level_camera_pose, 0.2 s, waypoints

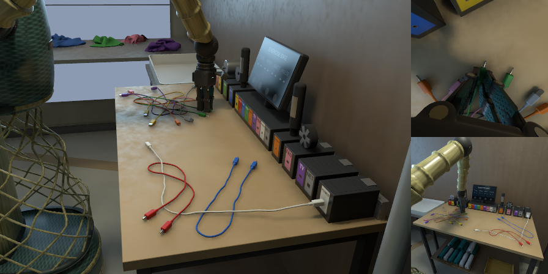R 8 502 1333, 0 100 0, -45 0 -89, 12. Base. Camera 523, 1 43 90, 100 -2 0
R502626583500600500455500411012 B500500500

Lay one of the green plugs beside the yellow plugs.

R502623583500600500455500411000 B500500501
